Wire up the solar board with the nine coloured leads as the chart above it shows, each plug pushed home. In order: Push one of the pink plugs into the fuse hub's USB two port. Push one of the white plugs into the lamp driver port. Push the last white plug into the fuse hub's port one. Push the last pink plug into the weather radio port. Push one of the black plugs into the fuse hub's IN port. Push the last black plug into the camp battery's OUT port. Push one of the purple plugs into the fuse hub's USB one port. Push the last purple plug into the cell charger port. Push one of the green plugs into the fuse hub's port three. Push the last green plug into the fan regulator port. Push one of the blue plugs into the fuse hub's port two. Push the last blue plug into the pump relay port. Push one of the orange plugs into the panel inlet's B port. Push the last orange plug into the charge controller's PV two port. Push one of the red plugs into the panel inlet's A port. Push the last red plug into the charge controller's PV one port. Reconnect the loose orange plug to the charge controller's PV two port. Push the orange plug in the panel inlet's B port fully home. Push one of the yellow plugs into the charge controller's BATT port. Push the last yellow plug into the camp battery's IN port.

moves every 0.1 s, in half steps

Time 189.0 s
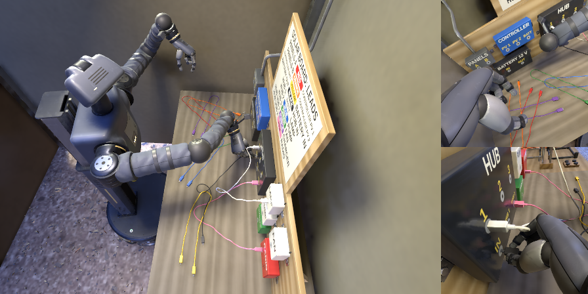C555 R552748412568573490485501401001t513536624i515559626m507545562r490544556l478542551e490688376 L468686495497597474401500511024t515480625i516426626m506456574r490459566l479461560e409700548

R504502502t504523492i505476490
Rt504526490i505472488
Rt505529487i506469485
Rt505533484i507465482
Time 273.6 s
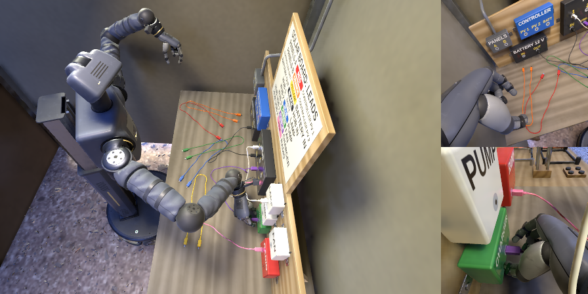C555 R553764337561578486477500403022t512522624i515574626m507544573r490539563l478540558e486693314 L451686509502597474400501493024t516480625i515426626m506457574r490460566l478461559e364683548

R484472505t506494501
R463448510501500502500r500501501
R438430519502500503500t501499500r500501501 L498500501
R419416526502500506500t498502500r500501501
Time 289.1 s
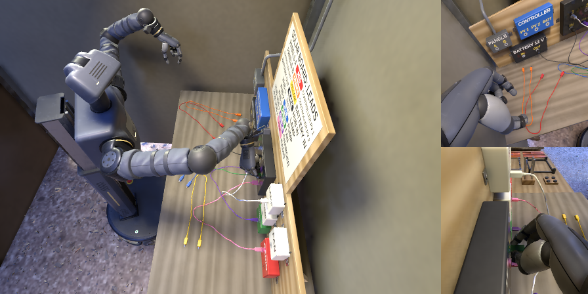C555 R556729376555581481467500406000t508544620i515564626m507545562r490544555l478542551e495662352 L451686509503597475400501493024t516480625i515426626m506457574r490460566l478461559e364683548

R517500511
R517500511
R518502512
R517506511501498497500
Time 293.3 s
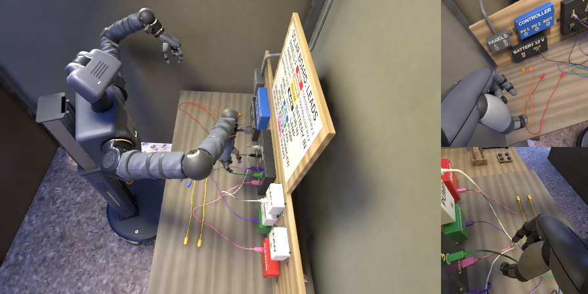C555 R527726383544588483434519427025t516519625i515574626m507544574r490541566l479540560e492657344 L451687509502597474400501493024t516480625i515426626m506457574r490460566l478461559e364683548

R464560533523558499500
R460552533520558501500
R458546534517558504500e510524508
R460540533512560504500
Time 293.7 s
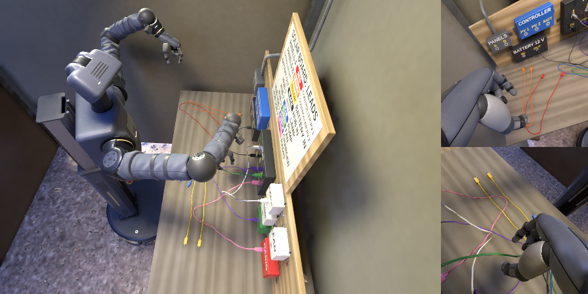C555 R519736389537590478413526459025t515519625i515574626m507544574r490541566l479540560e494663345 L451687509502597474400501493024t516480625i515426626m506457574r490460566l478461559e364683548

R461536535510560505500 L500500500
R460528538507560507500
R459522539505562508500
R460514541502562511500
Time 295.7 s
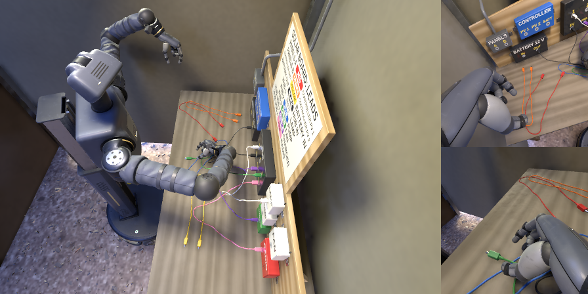C555 R484763422435575492488501599025t515519625i515574626m507544574r490541566l479540560e498688339 L451687509502597474400501493024t516480625i515426626m506457574r490460566l478461559e364683548

hold
R481512496500504500500t500505500i500495500
R460524493500510500500t500506500i500494500
R450532492500514500500t500506500i500494500
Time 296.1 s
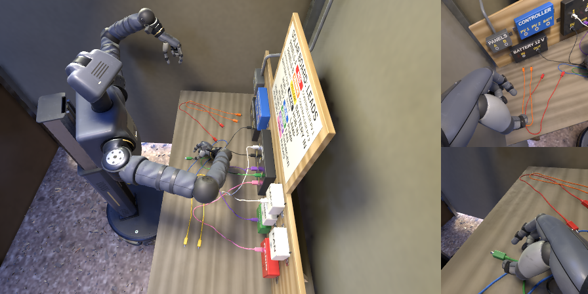C555 R479767422435575495493501600018t515524625i515569626m507544574r490541566l479540560e497689337 L451687509502597474400501493024t516480625i515426626m506457574r490460566l478461559e364683548

R452534493500512500500t500505499i500496499
R466534496500508500500t500512497i501489497m500500498r500500498l500500498
R482532498t500504499i500496499m499500500r500499500l500499500
R494520499t501506499i501494499m500500498r500500499l500500499
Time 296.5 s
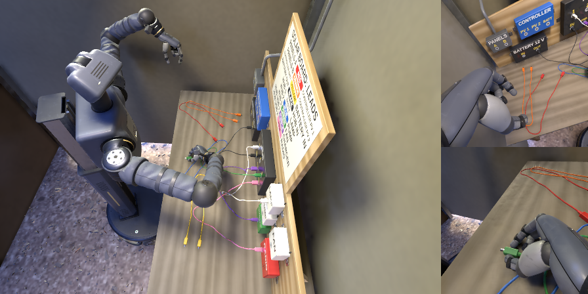C555 R472774421434575498498501600006t516532623i516562624m506544573r490540565l479539559e497692335 L451687509502597474400501493024t516480625i515426626m506457574r490460566l478461559e364683548

Rt500495501i499505501m500500501r500500501l500500501
Rt498494501i499505501
Rt498493501i499507502
Rt498501501i499502502
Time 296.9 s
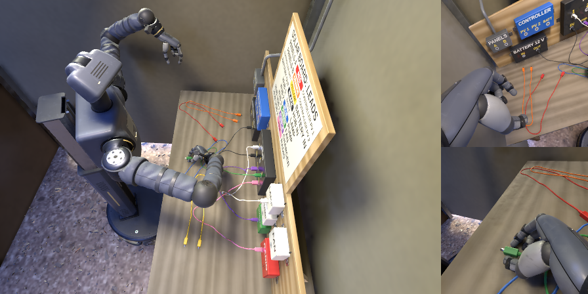C555 R473774421434575498498501600010t516529624i516563625m507544574r490540566l478539559e497693335 L451687509502597474400501493024t516480625i515426626m506457574r490460566l478461559e364683548

R500504500t499503501i500499501
R500506500t499505500i500497500
Rt499506500i500495500
Rt498506499
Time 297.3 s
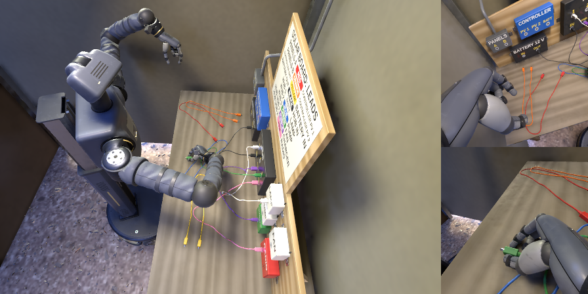C555 R473774421434575498498501600004t517533625i516561626m507544574r490540566l478539559e497693335 L451687509502597474400501493024t516480625i515426626m506457574r490460566l478461559e364683548

Rt498505500i500495500
Rt499506498i501494498
Rt501518493i503483493m500500498r500500498l501500498
Rt502528487i505472486m500500497r500500497
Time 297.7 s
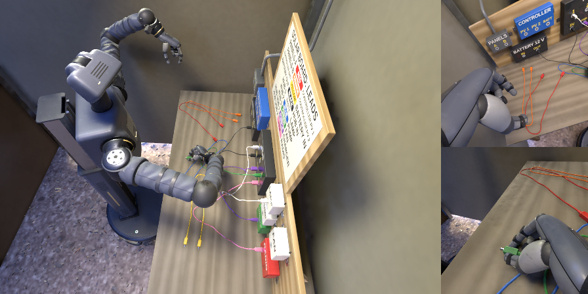C555 R473774421434575498498501600001t517535624i517559625m507544573r490540565l479539558e497693335 L451687509502597474400501493024t516480625i515426626m506457574r490460566l478461559e364683548

Rt502531485i505470484m500500497r500500497l501500497
Ri505470485m500500497r500500497
R501500497t502530486m500500497r500500497l500500498
R503478498500490500500m500500497r500500497l500500498
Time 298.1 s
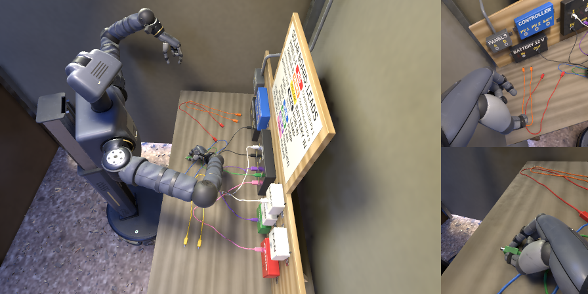C555 R473773421434575498497501600000t516536624i516559625m507544569r490540561l479539555e497693335 L451687509502597474400501493024t516480625i515426626m506457574r490460566l478461559e364683548

R510450501499478498500
R522428497501464490500t502527488i505473487m500500497r500501497l500501498
R533424488504452481500t502524490i505475489m500500497l500501498
R535444473510448472500t502527488i505473487m500500497r500501498l500501498
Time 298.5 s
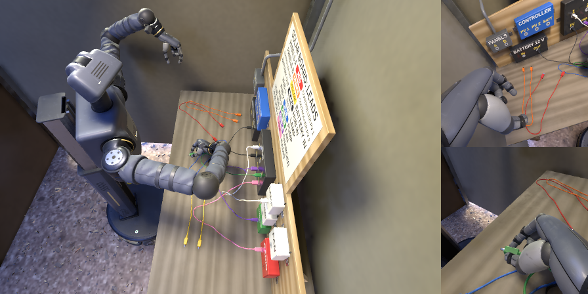C555 R478759419446582482469500595000t516536624i516559625m507544565r490541558l479540553e497684339 L451687509502597474400501493024t516480625i515426626m506457574r490460566l478461559e364683548

R533470462518450465500t503530486i506470485m500500497r499501498l500501498
R531484456523452461500t502527488i505473487m500501498e489470479
R529486453525452462500t503528487i506471486r500501499l500501499
R530486452525452465500t503529486i506470484r500502499
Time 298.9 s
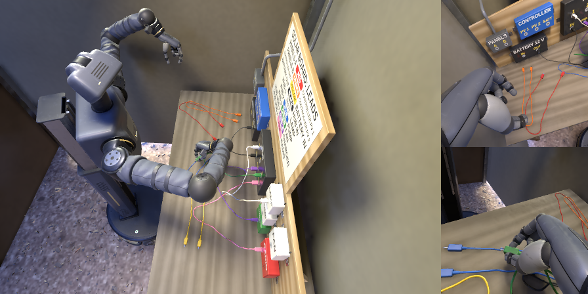C555 R486756409477596484437498578001t516536624i516559625m507545563r490542556l478542551e495677334 L451687509502597474400501493024t516480625i515426626m506457574r490460566l478461559e364683548

R534488449526452466500
R541490445523450466500
R544492443519448466500t502527488i505473487
R547494441516446466500t503529486i506470485
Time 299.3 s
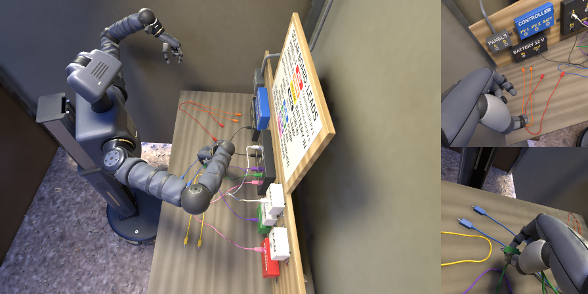C555 R496754398506600497413507550001t516536624i516559625m507545563r490543556l478542551e490676324 L451687509502597474400501493024t516480625i515426626m506457574r490460566l478461559e364683548

R548496438512444464500
R551498436510444460500
R553500435507446460500
R553498432504446462500e468496459
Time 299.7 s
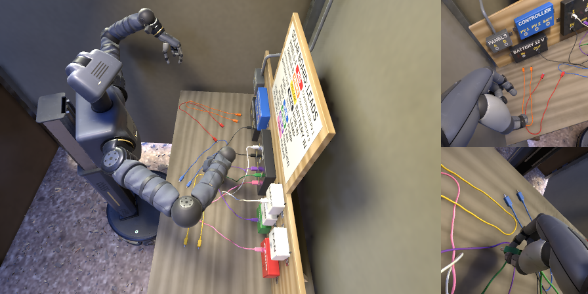C555 R508754384533594513406531513001t516536624i516559625m507545563r490543556l478542551e484677314 L451687509502597474400501493024t516480625i515426626m506457574r490460566l478461559e364683548

R554494429500444464500
R550488427495446470500
R545484426490450473500
R539480427485454477500e470516465
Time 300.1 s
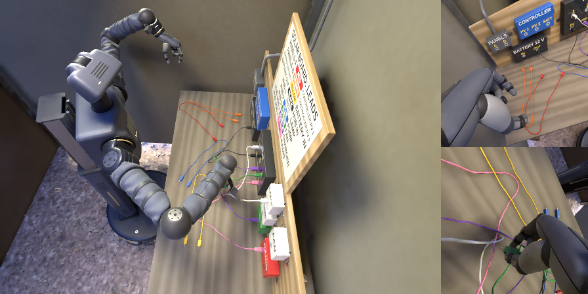C555 R519751369545586525417551476001t516537624i516559625m507545563r490543556l478542551e477677305 L451687509502597474400501493024t516480625i515426626m506457574r490460566l478461559e364683548

R535474429480458477500
R532472432478464476500
R528472434478466476500
R525470429478468476500
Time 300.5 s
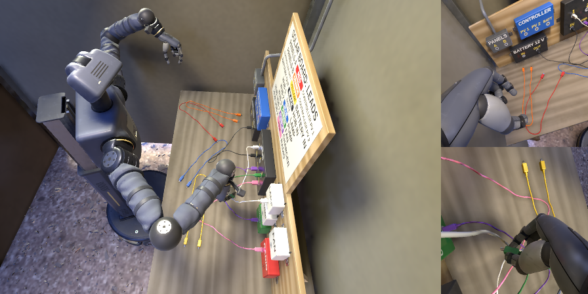C555 R526745354552581526437557447000t516537624i516559625m507545563r490543556l478542551e470680298 L451687509502597474400501493024t516480625i515426626m506457574r490460566l478461559e364683548

R524464423479468478500t503530486
R518454414475468480500
R513446406469470485500
R506438399461472487500
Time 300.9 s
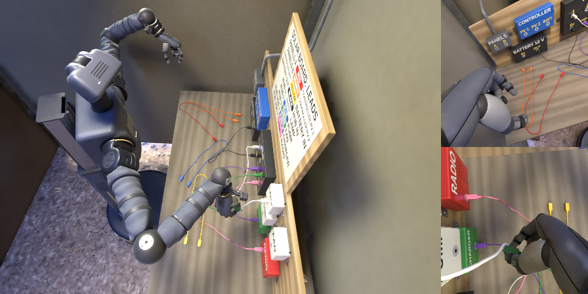C555 R530734335557579523460551424000t516537624i516559625m507545563r490543556l478542551e459685290 L451687509502597474400501493024t516480625i515426626m506457574r490460566l478461559e364683548

R499430396456474491500
R493426397451476491500
R491426398450478492500
R499432400449480491500
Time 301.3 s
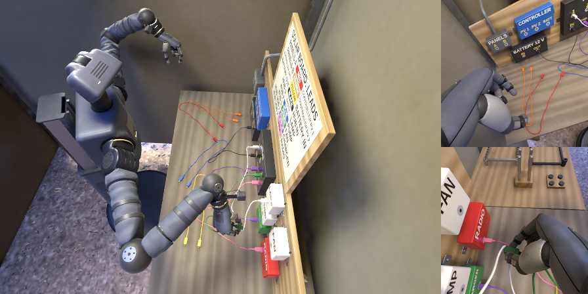C555 R529721315559581508476527407001t516537624i516559625m507545563r490543556l478542551e448691285 L451687509502597474400501493024t516480625i515426626m506457574r490460566l478461559e364683548

R513440406452480488500e462534489
R542464429463484491500e489514498
R571486456477490494500e519488507
R575502480488496496500
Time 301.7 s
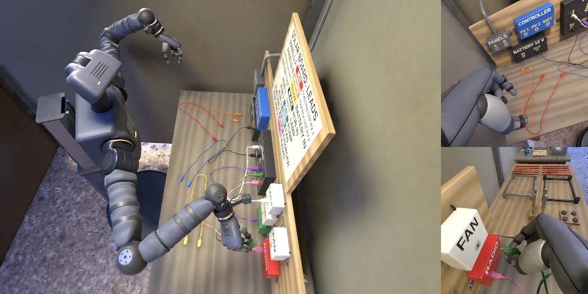C555 R539712298563577494489501401000t516537624i516559625m507545563r490543556l478542551e445694284 L451686509502597474400501493024t516480625i515426626m506457574r490460566l478461559e364683548

R559508495
R533506503
R511502502
Rt502528488i505472487
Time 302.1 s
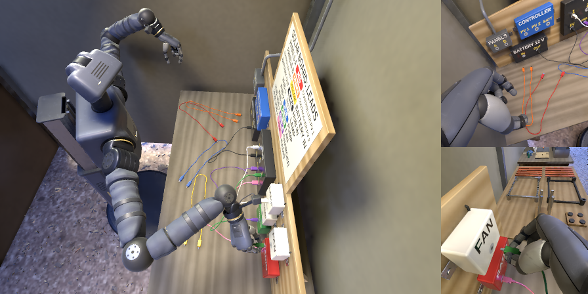C555 R545713298564577493489500401001t516537624i516559625m507545563r490543556l478542551e450690285 L451687509502597474400501493024t516480625i515426626m506457574r490460566l478461559e364683548

Rt501520493i504479492m500500499l500500499
Rt500514496i502485495
Rt501514495i500484494
hold
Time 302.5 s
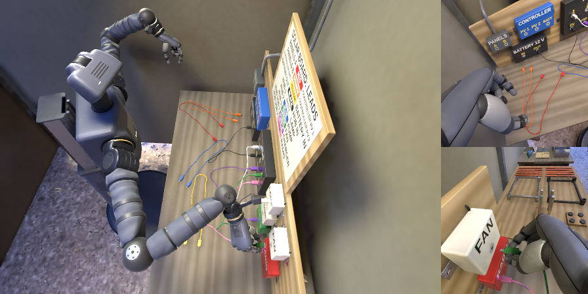C555 R545713298564577493489500401001t514536624i516559626m507545562r490543556l478542550e450690285 L451687509502597474400501493024t516480625i515426626m506457574r490460566l478461559e364683548

R501500502t504515494i502485494
hold
hold
hold
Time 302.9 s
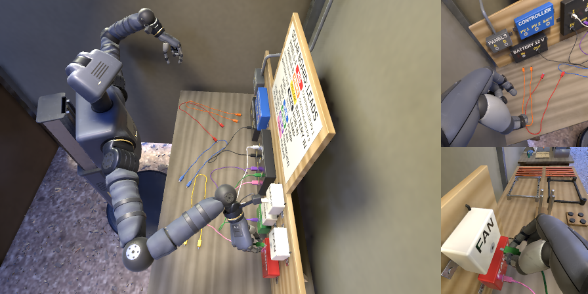C555 R545714298564577493489500401002t517536624i516559625m507545562r490543556l478542550e450690285 L451687509502597474400501493024t516480625i515426626m506457574r490460566l478461559e364683548

hold
hold
hold
hold
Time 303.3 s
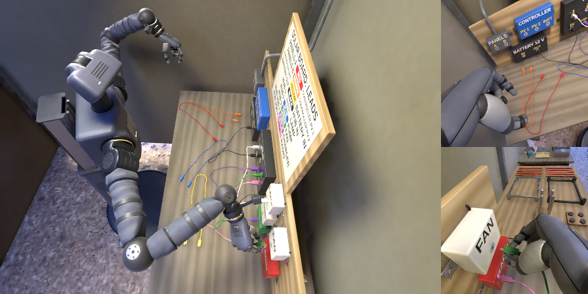C555 R545713298564577493489500401002t517536624i516559625m507545562r490543556l478542550e450690285 L451687509502597474400501493024t516480625i515426626m506457574r490460566l478461559e364683548

hold
hold
hold
hold
